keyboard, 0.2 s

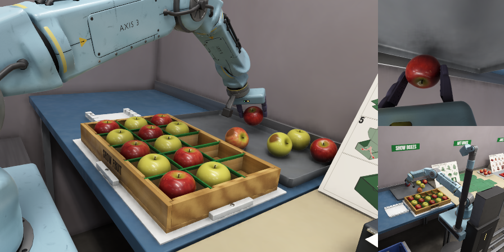R 195 232 906, 34 86 39, -91 20 36, 64. Base. Camera 299, 2 30 95, 100 -8 0

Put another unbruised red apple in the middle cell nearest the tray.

> a18 r33 s21 k3 q2 j3 x5
